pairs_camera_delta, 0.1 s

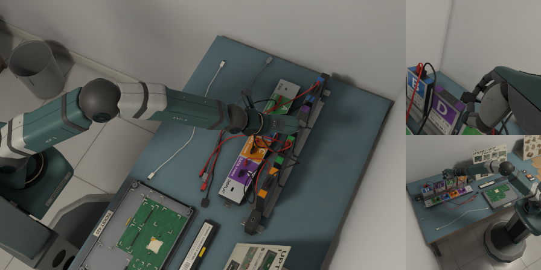R 262 -27 1377, 36 9 93, 92 11 -37, 9, tips 17 30 107, 18 63 108, 6 45 63. Base. Camera 1431, -7 -44 -89

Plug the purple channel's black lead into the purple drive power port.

position x=+2 y=-2 z=+4 rotation rx=-7.3 ry=-0.9 rz=-5.1 grip=-9 thumb thumb_x=+1 thumb_y=+9 thumb_z=-4 index index_x=+1 index_y=-10 index_z=-4 middle middle_x=+0 middle_y=+0 middle_z=+0 | base forward=+0 left=+0 turn_left=+0.0
